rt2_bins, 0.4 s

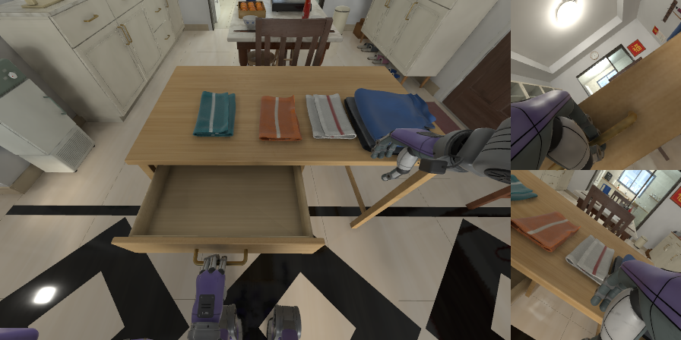R 442 -306 873, 9 0 -100, 100 -1 9, 46, tips 15 16 125, 21 77 126, 4 77 126, -13 78 121. L 261 91 663, 71 0 -71, -71 0 -71, 0, tips 15 -44 121, 20 -52 125, 2 -48 123, -13 -51 123. Base. Head 0 54. Camera 183 0 1214, 58 0 -81, 0 -100 0

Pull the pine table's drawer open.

0 128 128 128 128 128 128 133 128 128 128 128 128 128 128 128 128 128 128 128 120 128 128 128 128 128 254 128 128 128 128 128 128 128 128 128 128 128 128 128 128 128 128 128
